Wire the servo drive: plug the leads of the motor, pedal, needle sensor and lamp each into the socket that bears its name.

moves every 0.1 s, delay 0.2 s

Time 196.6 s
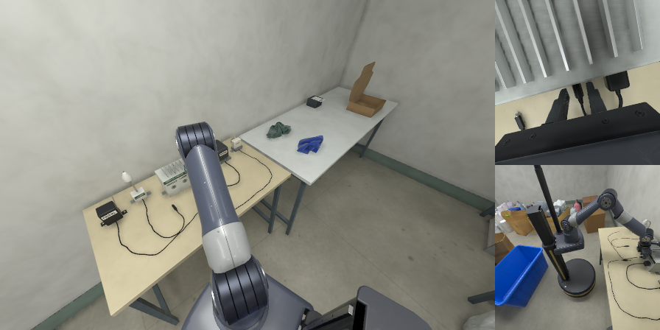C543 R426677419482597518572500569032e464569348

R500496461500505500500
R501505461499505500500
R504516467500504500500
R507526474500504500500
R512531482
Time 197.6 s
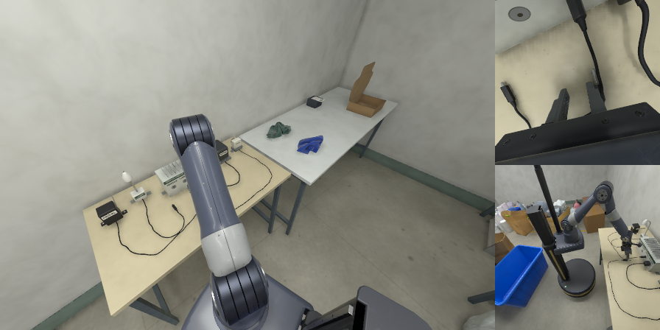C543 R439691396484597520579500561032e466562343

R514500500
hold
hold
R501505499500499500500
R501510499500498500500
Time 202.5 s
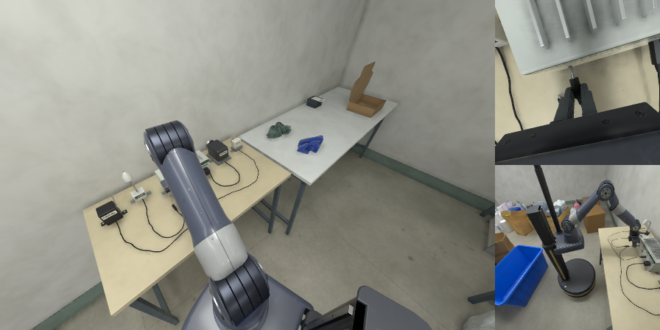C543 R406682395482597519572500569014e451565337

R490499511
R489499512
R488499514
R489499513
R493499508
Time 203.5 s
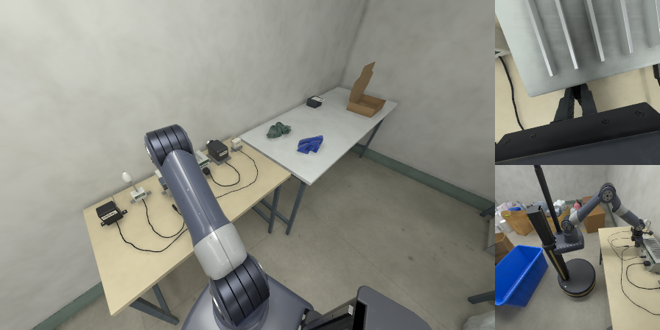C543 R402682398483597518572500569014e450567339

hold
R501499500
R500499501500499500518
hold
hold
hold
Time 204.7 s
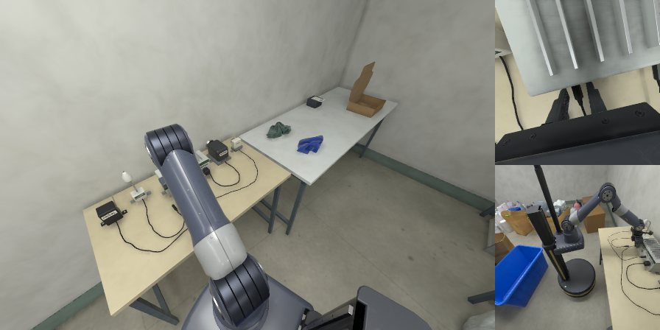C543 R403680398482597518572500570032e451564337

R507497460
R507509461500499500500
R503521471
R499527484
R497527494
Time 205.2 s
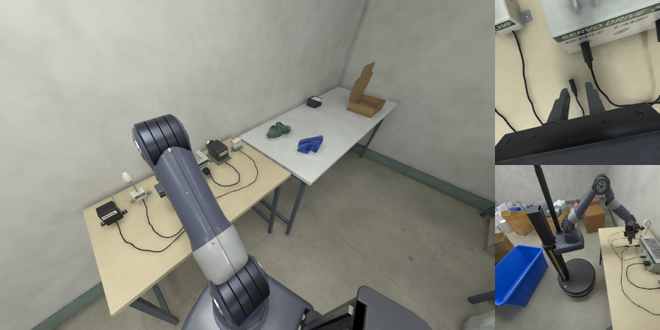C543 R406678380482597519571500570029e451556329

R498519500
R499510501
hold
hold
hold
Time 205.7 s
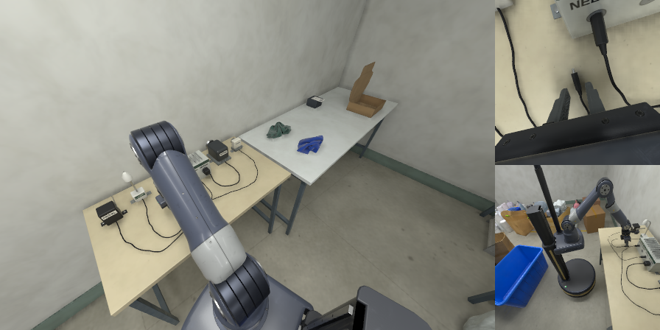C543 R405688377482597518571500570029e447562331

R498509502
R496517503500499500500
R496517503
R498511502
R499505501
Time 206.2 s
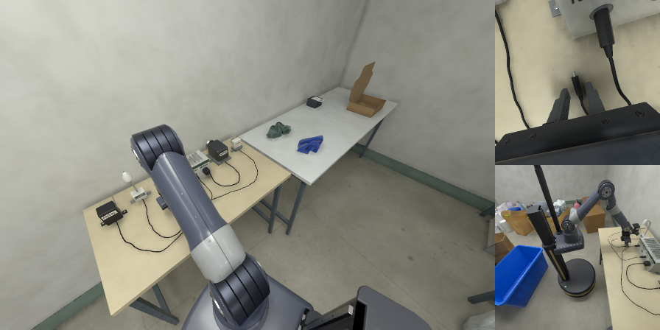C543 R403694378482597518571500571029e445566334

hold
hold
R501500499500500500471
hold
hold
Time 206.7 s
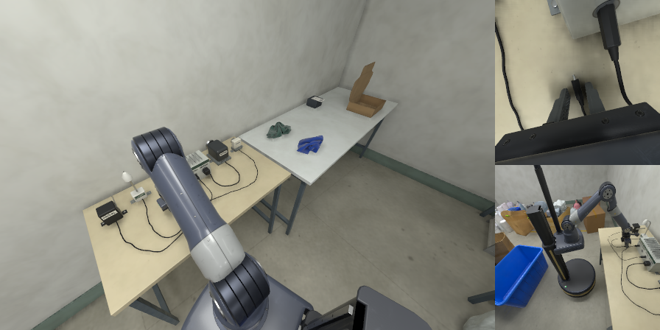C543 R403695379482597518571500571023e444568335

hold
R501499500
hold
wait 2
R502487502
R504473505
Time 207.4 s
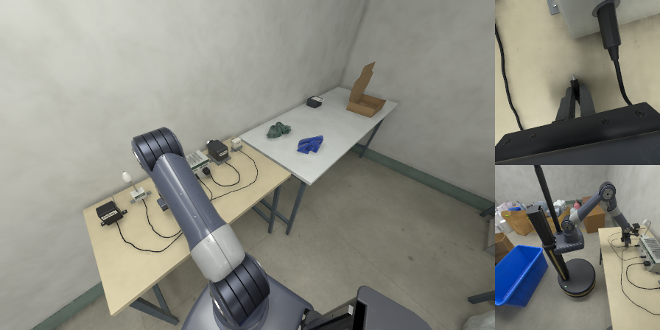C543 R403696379482597518571500571011e444568335

R508462512
R512459520500501500500
R520469531
R526485540500501500500
R524500541500501500500
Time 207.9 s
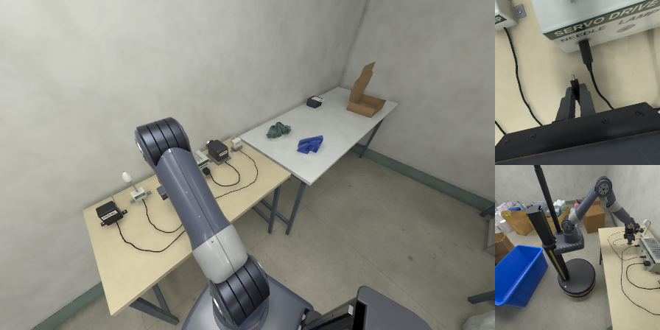C543 R408678388482597518571500570011e453559333

R518507536
R511509528
R506509519
R503505509
R501501502
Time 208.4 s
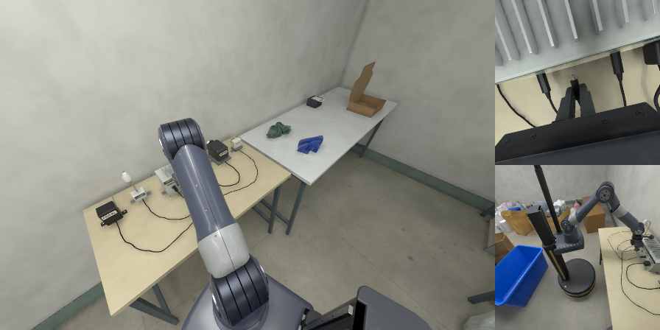C543 R416681406482597518572500570011e458566342

hold
hold
R499500501
R497501502
R497501502
R497499503
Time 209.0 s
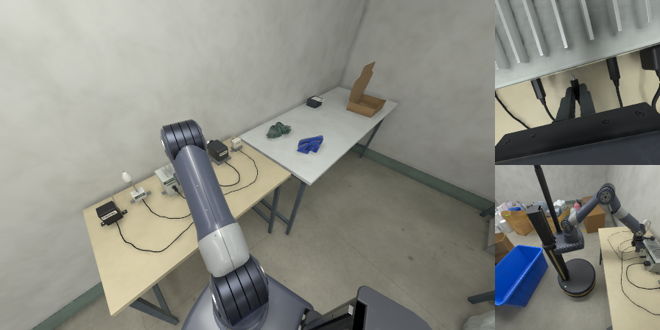C543 R416682407482597518572500570011e457567343

R496499504
R496499505
R496499504
hold
R498499502501501501500
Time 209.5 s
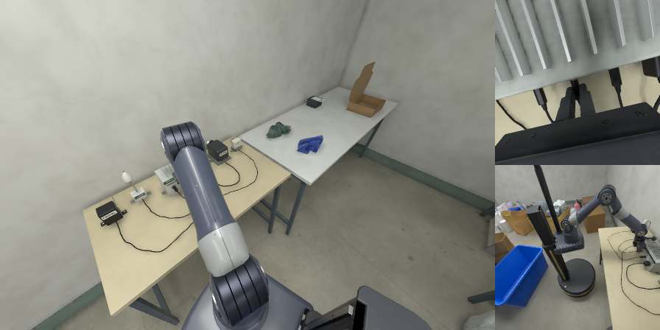C543 R414682409483597518572500570011e456569344

hold
hold
R496500504
R494500506
R493500507
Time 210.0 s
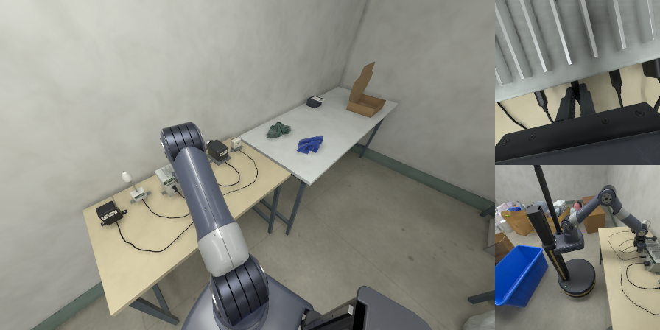C543 R414682409483597518572500569011e456569345

R492500508
hold
R495500505
R498500502
R501500498
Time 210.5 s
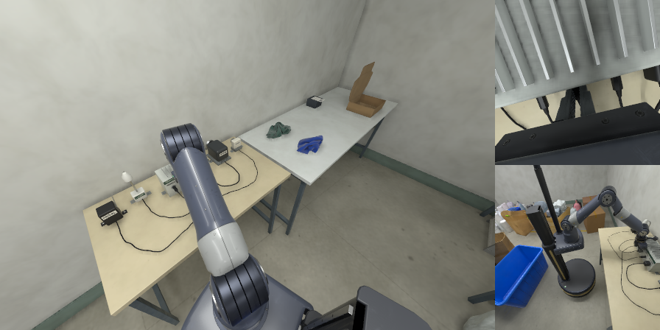C543 R413682410483597517572500569011e455570345

R502500498
hold
hold
R500499499
R499500500500500500519
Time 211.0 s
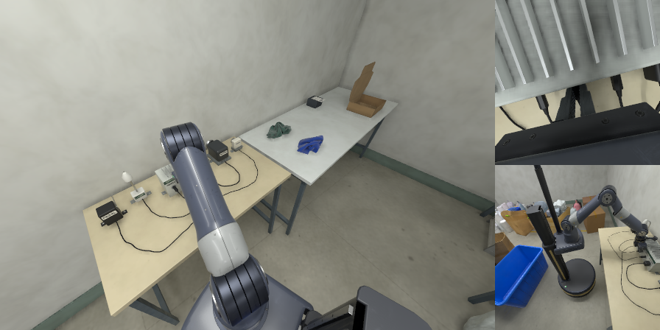C543 R414682410482597519572500569011e456569344

hold
R500499500
hold
hold
hold
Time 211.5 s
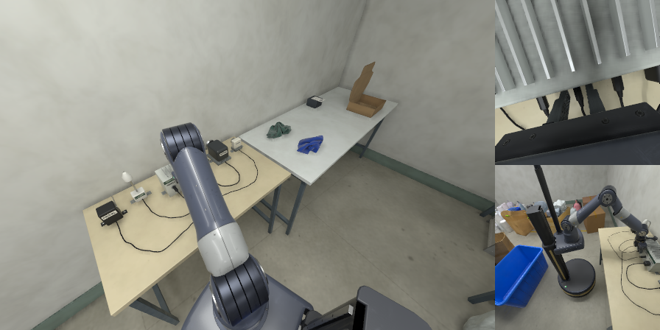C543 R413682410482597519572500569030e456569344

R502488498
R505476495500500500506
R509466490
R513463486500500500516
R517462482
R518467481499499500515
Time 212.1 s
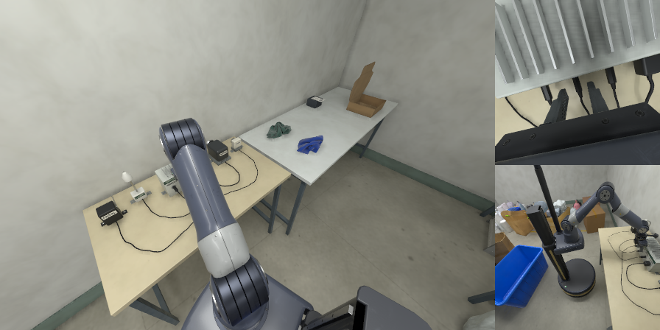C543 R416672407482597519572500569040e460560338

R516472483
R512480487
R507488492
hold
hold
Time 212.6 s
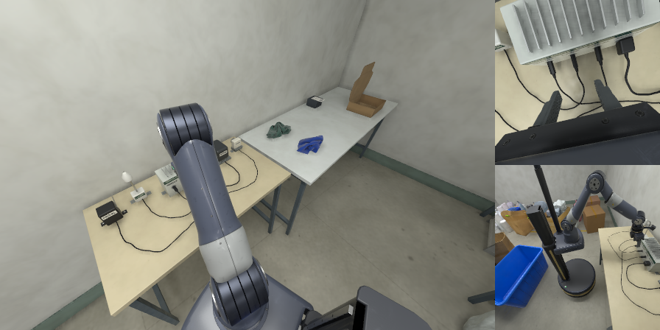C543 R424657399482597518572500570060e467549329

hold
hold
hold
hold
hold
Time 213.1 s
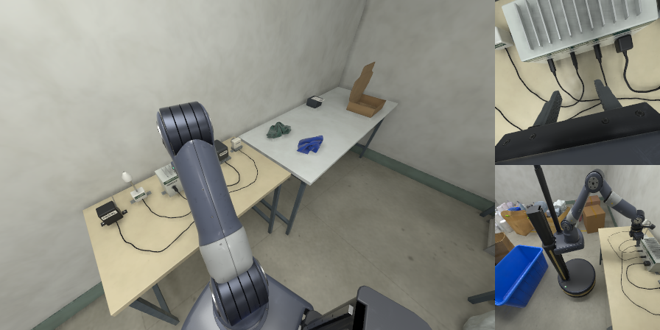C543 R424657399482597518572500570060e467549329

hold
hold
hold
hold
hold
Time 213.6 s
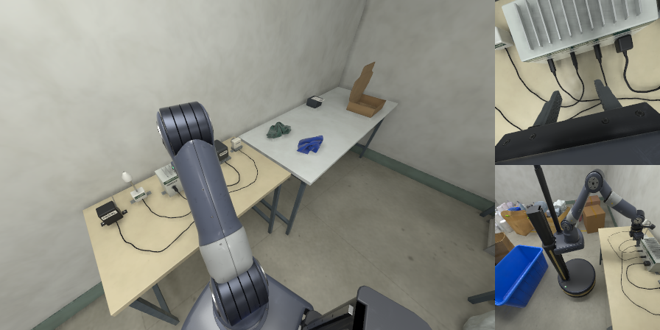C543 R424657399482597518572500570060e467549329

done
